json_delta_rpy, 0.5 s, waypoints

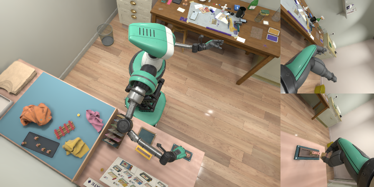R 450 -500 159, 36 -4 -93, 50 85 15, 4, tips 16 34 124, 16 60 125, 7 45 63, -10 43 56, -22 42 51. L 483 451 329, 98 -2 18, -6 -96 27, 96, tips 15 12 123, 21 -106 124, 4 -106 125, -13 -107 122, -28 -104 102. Base. Camera 213 -670 1390, -17 37 -91, 92 39 -1

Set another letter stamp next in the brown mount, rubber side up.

{"right": {"position": {"x": -2.7, "y": 24.9, "z": -78.4}, "rotation": {"roll": -0.1, "pitch": -1.1, "yaw": 19.4}, "grip": 0.00, "thumb": {"thumb_x": 1.7, "thumb_y": 16.3, "thumb_z": -5.2}, "index": {"index_x": 2.9, "index_y": -15.2, "index_z": -5.4}, "middle": {"middle_x": 0.0, "middle_y": 0.1, "middle_z": 0.0}, "ring": {"ring_x": -0.1, "ring_y": 0.3, "ring_z": -0.2}, "little": {"little_x": 0.7, "little_y": -0.8, "little_z": 0.6}}, "left": {"position": {"x": 0.2, "y": -0.1, "z": -0.1}}, "base": {"forward": -0.1, "left": 0.0, "turn_left": 0.0}}
